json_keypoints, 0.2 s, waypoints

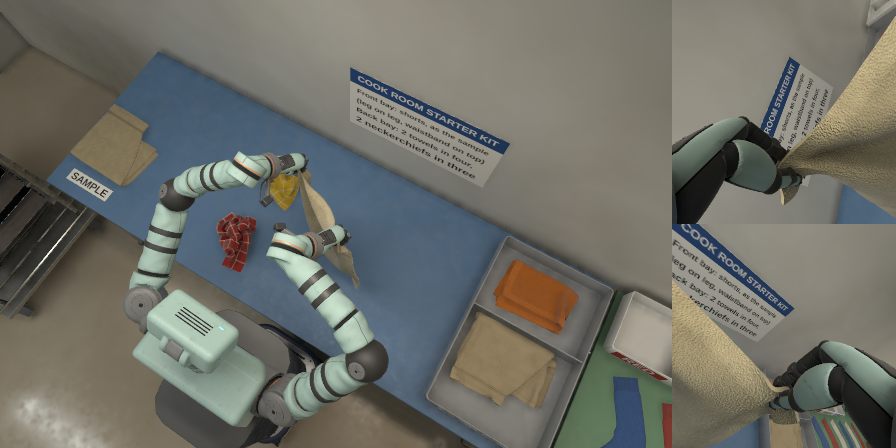R 437 -146 551, 16 -10 -98, 84 -50 19, 0, tips 9 34 105, 18 39 104, 4 44 106. L 554 47 551, 28 7 -96, -82 54 -20, 0, tips 12 -32 105, 19 -43 106, 4 -41 105. Base. Camera 127 -360 1707, 28 20 -94, 52 -85 -2
{"right": {"points": [416.8, -133.9, 668.3, 428.1, -140.6, 548.6, 445.0, -150.6, 552.4], "thumb": [9.2, 34.2, 105.3], "index": [18.2, 39.0, 104.4], "middle": [4.1, 44.1, 106.1]}, "left": {"points": [521.0, 38.4, 666.5, 545.9, 51.9, 549.5, 562.3, 41.2, 553.4], "thumb": [11.9, -31.6, 105.2], "index": [18.5, -42.8, 105.7], "middle": [3.5, -41.5, 105.5]}, "base": [0.0, 0.0, 0.000]}

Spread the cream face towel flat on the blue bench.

{"right": {"points": [403.2, -99.8, 663.1, 412.8, -105.8, 543.2, 429.7, -115.8, 546.8], "thumb": [17.8, 73.3, 82.2], "index": [14.2, 17.3, 90.5], "middle": [4.1, 29.0, 97.6]}, "left": {"points": [513.2, 71.2, 661.9, 535.2, 84.3, 544.2, 551.5, 73.3, 547.7], "thumb": [18.3, -69.7, 83.4], "index": [14.4, -17.4, 90.6], "middle": [4.1, -29.4, 98.0]}, "base": [0.0, 0.1, 0.000]}
